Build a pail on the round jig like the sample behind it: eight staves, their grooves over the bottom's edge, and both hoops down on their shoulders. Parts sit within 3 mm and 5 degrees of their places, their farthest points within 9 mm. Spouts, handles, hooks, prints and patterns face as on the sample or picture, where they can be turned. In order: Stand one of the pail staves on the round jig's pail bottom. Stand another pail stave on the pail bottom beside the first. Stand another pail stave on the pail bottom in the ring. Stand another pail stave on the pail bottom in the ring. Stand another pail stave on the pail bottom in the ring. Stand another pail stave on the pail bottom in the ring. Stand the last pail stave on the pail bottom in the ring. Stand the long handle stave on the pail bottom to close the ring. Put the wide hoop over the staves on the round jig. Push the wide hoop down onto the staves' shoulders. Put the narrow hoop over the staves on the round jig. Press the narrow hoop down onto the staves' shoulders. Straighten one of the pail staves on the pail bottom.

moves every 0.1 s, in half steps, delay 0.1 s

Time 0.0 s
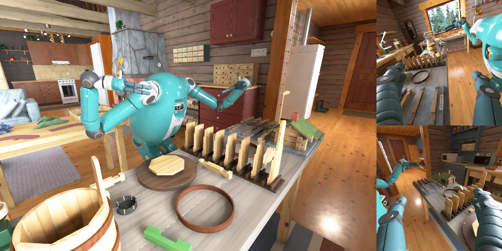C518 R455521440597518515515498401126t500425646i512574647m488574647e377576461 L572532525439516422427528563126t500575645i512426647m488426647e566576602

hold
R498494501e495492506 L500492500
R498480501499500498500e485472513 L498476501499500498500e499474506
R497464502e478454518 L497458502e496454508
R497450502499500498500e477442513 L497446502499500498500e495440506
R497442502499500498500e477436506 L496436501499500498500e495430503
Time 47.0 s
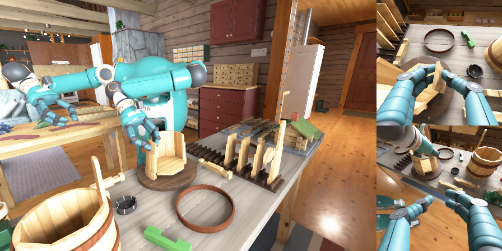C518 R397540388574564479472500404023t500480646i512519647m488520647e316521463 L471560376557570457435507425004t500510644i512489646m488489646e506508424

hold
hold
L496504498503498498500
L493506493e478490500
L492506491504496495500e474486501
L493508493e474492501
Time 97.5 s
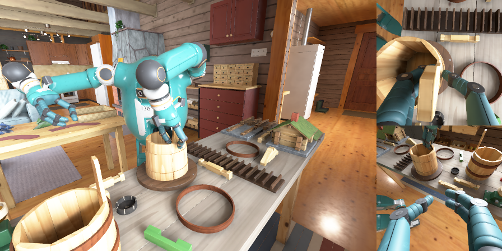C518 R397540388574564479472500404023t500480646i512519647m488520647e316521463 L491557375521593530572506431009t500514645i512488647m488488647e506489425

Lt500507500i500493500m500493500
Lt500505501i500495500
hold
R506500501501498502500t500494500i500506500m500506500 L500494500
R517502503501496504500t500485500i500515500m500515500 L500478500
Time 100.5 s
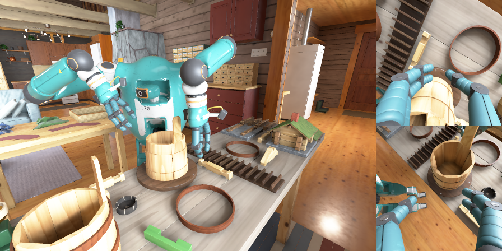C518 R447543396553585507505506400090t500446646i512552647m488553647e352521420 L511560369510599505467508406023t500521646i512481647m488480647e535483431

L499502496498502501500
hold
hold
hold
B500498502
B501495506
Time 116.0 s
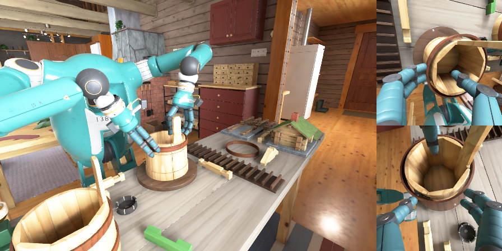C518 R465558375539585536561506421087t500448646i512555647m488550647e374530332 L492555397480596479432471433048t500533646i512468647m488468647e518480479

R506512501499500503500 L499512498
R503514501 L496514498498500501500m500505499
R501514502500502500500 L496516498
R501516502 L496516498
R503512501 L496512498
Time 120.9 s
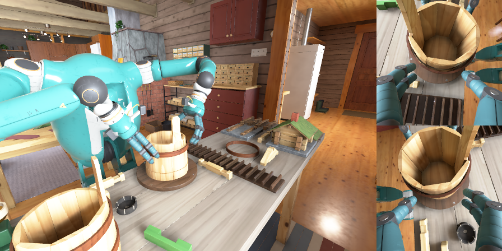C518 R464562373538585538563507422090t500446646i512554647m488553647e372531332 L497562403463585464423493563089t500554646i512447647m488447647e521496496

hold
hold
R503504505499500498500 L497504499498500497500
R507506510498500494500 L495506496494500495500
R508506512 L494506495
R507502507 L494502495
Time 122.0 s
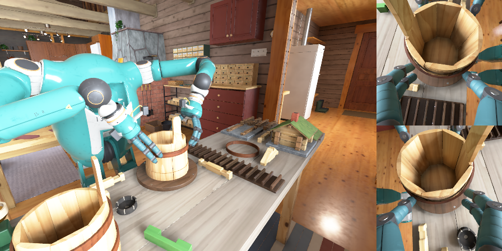C518 R467563375540584537563504422092t500445645i512555646m488553647e374533333 L495563401465586462422497563091t500555646i512445646m488447647e521496495

R513498518i500496501 L481500486i500504501
R515498521t500502500i500494501 L479500483499502503500i500506501
R518498522502498499500i500492502 L476500483i500509501
Rt500504501i500489502 Lt500494501i500508502m500501500
Rt500507501i500484503 Lt500485501i500515503m500506500
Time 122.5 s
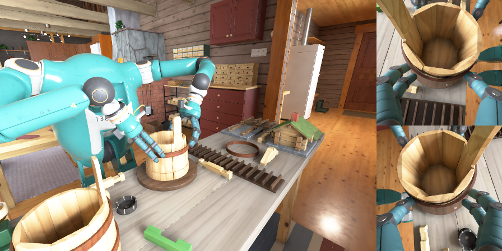C518 R468563377538585536562505422100t500441645i512563645m488553647e376532333 L493564400465586462422496563099t500559645i512437645m488447647e521496493

R511498516t500509502i500481503 L484498487t500476500i500522503m500513500
Rt500510501i500479503 Lt500468498i500530502m500519499
Ri500477503 Lm500515499
R510500518t500512501i500475503 L485500486t500473499i500528503m500510500
R510502518i500473503 L485502486t500478500i500525503m500505500
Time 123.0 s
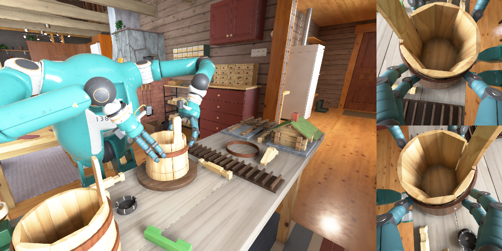C518 R468563376538585536562505422100t500441645i512564645m488553647e377532333 L493564400465586463422496563093t500555645i512435644m488456647e521496493

R510504518t500513502i500471503 L484504487497502502500t500484501i500521503m500501500
R510504518t500514501i500469502 L484504487t500487501i500518503m500498500
R510504518502498499500t500515501i500467502 L484504487497500502500t500490501i500515503m500496500
Rt500516502i500465502 L484506487t500492501i500514503m500495500
R510502518502496499500t500517501i500463501 Lt500494501i500514503m500495500
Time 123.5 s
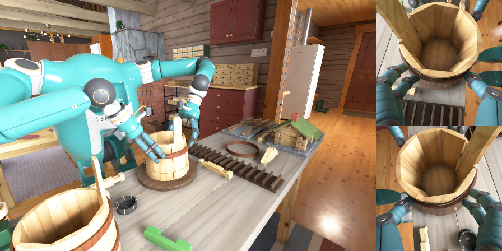C518 R468564377538585536562505422100t500441645i512563645m488553647e376533333 L493564400464585462422495563095t500556645i512434644m488454647e521497494

R510502518t500518501i500461501 Lt500492501i500515503m500498500
Rt500519501i500460501 Lt500487501i500518503m500503500
Rt500520501i500458500 Lt500480501i500523503m500509500
Rt500521501i500456500 Lt500474500i500528503m500513500
Rt500522501i500455499
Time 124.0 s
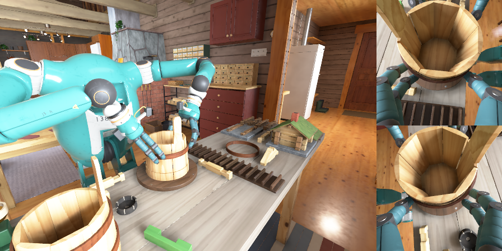C518 R467564377538586536562505422099t500441645i512562645m488553647e376533333 L492565400464585462423495563096t500556645i512434644m488453647e521497494

R510500518t500524500i500453498 Lt500477500i500526503m500508500
R511504519t500525500i500452497 L485502486t500480500i500524503m500505500
R509506520i500450497 L485506486t500482500i500522503m500503499
R509508520t500526500i500450496 L485508486497502502500t500484501i500520504m500501500
R511510519503498501500t500526500i500449496 L485510486t500487501i500519503m500501500
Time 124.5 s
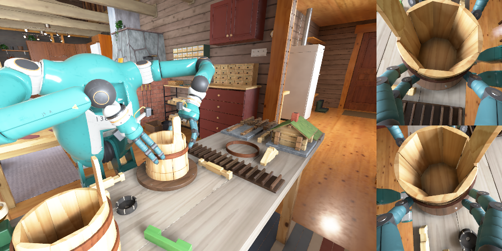C518 R467565377538586535562505422099t500441645i512562645m488553647e376533333 L492566401464585462423496563094t500555645i512434644m488455647e521497494

R509510520t500527500 L485510486t500488501i500518503m500499500
L484508487t500489501
R509502520t500528500 L484506487498500501500t500488501
L486506487t500487501i500519503m500501500
R511500519t500529500 Lt500485501i500520504m500503500
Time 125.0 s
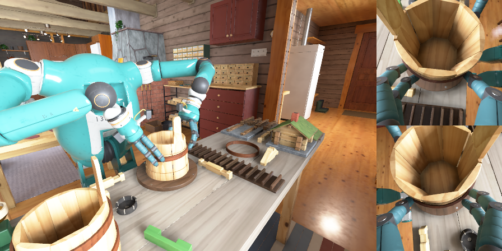C518 R467567377537586535562505421099t500442645i512562645m488553647e376534334 L492567401463585462423495564096t500556645i512433644m488453647e521498494

Lt500484501i500521504m500504500
Rt500530500
L486506487m500503500
R513500518503496501500t500530500 L486510487498500504500
R513502518501496502500 L486512487496500505500
R512504521501496502500t500531500 L486514487497500507500t500486501i500520503m500501500
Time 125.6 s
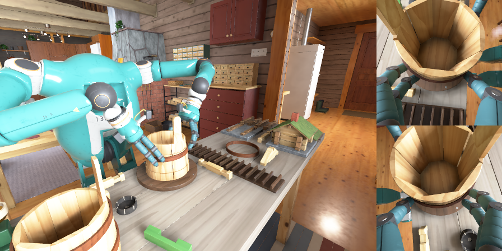C518 R467567377537586535562505422098t500442645i512562645m488553647e376534334 L492567401463585461423496564095t500556645i512433644m488454647e521499494

R512502521501498502500 L486512487
hold
Rt500531499 Li500519504
Lt500487501
hold
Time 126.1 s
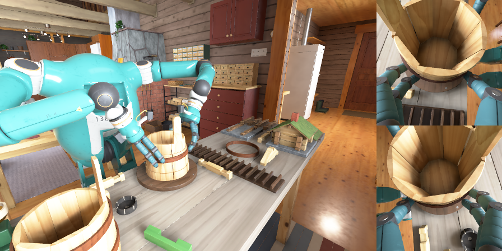C518 R467568377535587534562506421098t500442646i512562645m488553647e377533334 L492568401461583461423494564095t500556645i512433644m488454647e522500494

hold
hold
R511500519 L485508486497500502500
R511502519502496499500 L485512486
R512504521 L486512487498500504500
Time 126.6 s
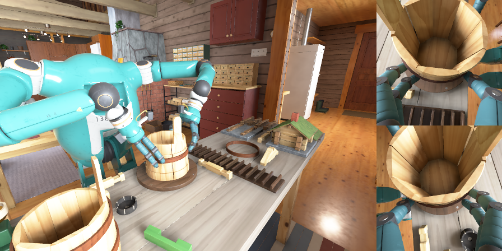C518 R467568377535588533562505421098t500442646i512562645m488553647e377533334 L492569401461583460423495564095t500556645i512433644m488454647e522500495

R514504520503498501500 L486514487
R514504520503498501500 L486514487498500504500
R514504520 L486512487
Le501500484
hold
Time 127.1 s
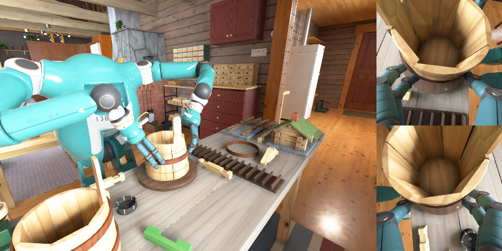C518 R467569377534588533562505422098t500442646i512562645m488553647e378534334 L492571401460582459423494564095t500556645i512433644m488454647e522502495

hold
hold
hold
R513504518 L485508486
R511508519 L487512485
R514510520 L487514485
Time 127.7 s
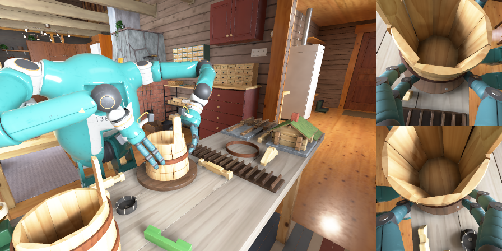C518 R467569377534588533562505422098t500442646i512562645m488553647e378534334 L492571401460582459423494564095t500556645i512433644m488454647e522501495

R512510521t500531499 L486514487t500486501i500520503
R512510521 L486514487
R512510521 L485514486
hold
hold
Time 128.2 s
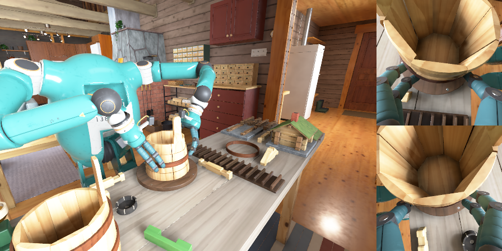C518 R467572377534588533562506421098t500443646i512562645m488553647e378535335 L492574401460582460423494564095t500556645i512433644m488454647e522503494

hold
R514506520 L485508486499500503500
R514510520504498499500 L485512486
R515512521 L484516484
R515510521504496499500 L484516484
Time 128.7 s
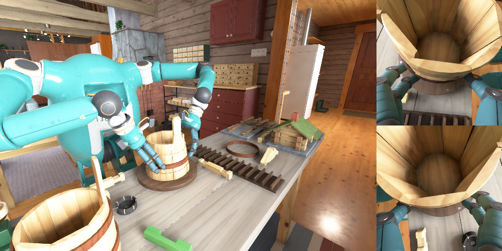C518 R467573377533588533562506421098t500443646i512562645m488553647e378536335 L492575401459582460423493564095t500556645i512433644m488454647e522503494

R516510523504496499500 L484514484499500503500t500489501i500518504m500499500
R516510523 L483516483t500492501i500515503m500497500
R516506523504498499500
hold
L483504485
